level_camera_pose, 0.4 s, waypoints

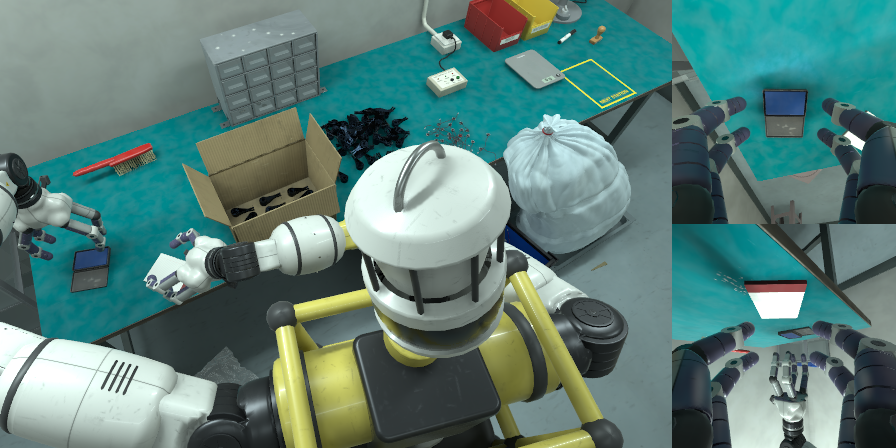R -493 1143 579, -75 60 26, -33 0 -94, 95, tips 29 -60 234, 29 60 235, -29 60 235, -29 -60 235. L -810 1137 660, 0 100 0, 98 0 19, 125, tips 29 75 235, 29 -75 235, -29 -76 235, -29 76 235. Camera 1252, -1 84 54, 100 1 0
R377786395425560526467500406095t500500500i500500500m500500500r500500500 L298784415500600500598500519125t500500500i500500500m500500500r500500500

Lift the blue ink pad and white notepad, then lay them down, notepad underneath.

R377800398425560527466500406095i500501500m500501500 L298807415500600500598500519126i500499500r500501500
